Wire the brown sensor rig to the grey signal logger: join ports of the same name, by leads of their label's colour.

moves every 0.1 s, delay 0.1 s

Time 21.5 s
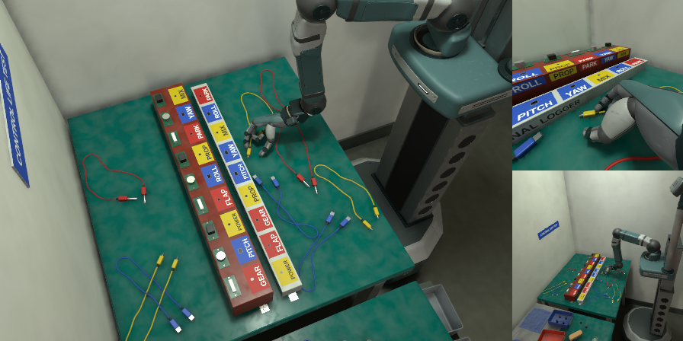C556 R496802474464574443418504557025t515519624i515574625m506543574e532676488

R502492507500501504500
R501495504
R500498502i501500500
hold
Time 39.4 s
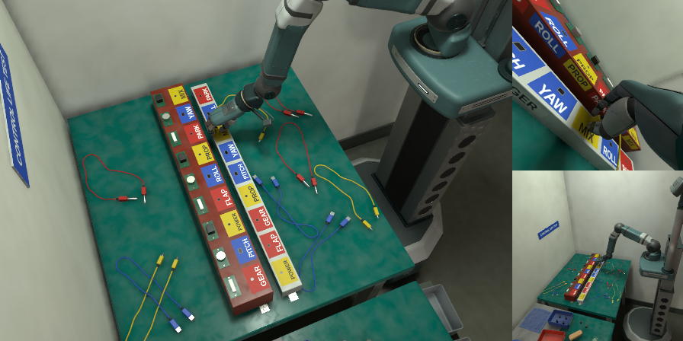C556 R467792483474595516408480465009t512531624i516565626m506544570e535664491

Rt506491501i499501500m500501506
R501501500i500498500m500501504
R502495499t505492501
R503487498t505493501
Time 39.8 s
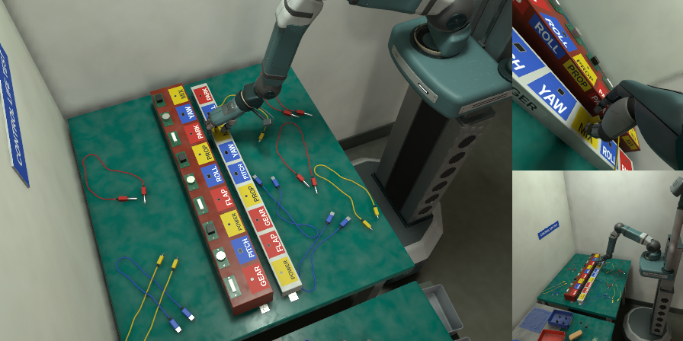C556 R467792482474595516408481465016t516525624i515568625m506543577e535663491

R503478497500499500500t500499500
R504472497t497504500m500500499
R505470497m500499498
R505472497
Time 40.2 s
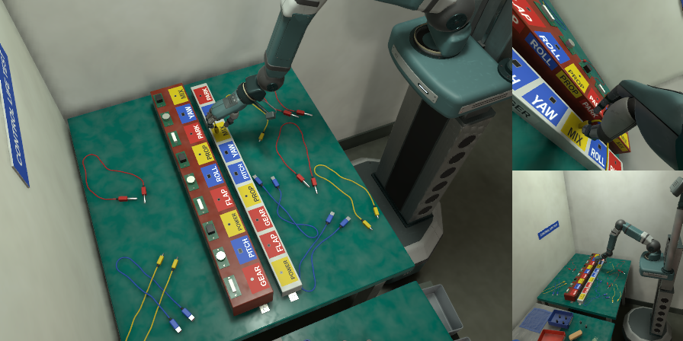C556 R469782481474595516409481464018t517523624i515567625m506544578e538655491

R503483498t499502500m500500498
hold
Rm500500498
hold
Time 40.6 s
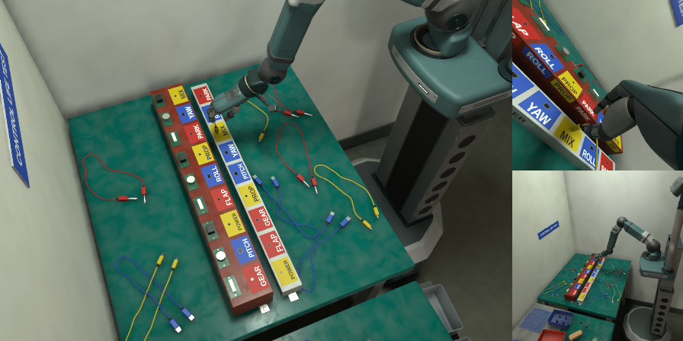C556 R470775481474595515409481464015t515526624i515567625m506544575e541648490

R501499501501499501500t500498500i500502500
R509493505505496502500
R519488509509494503500i500502500
R531492515511492504500
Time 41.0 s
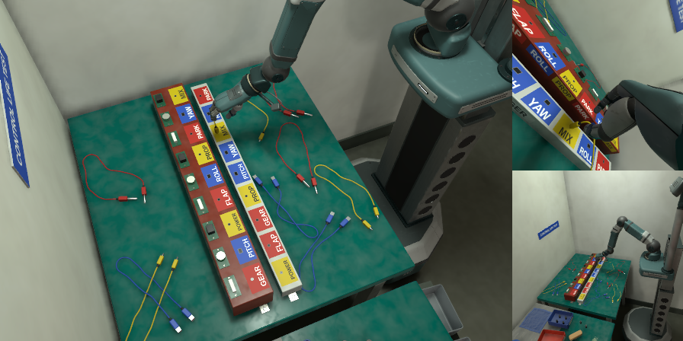C556 R472773482471594519411481459017t515524624i515569625m507543574e542647491

R540501521513492505500
R543508523513493504500
R543512524513494504500
R543516524513495504500
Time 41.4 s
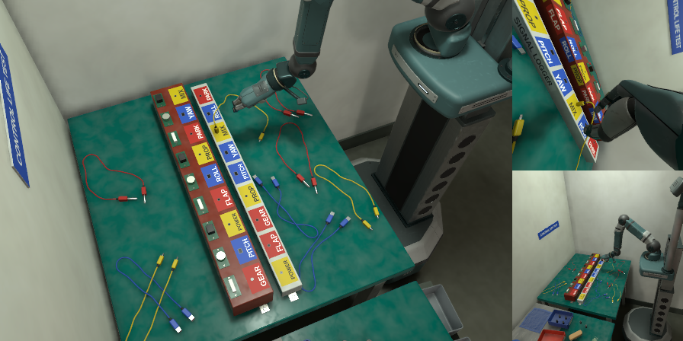C556 R487773490463588531417483448018t515524624i515569625m507543574e544644493

R542518523513495503500
R540521523513496503500
R539523523512497503500
R537525521512497503500
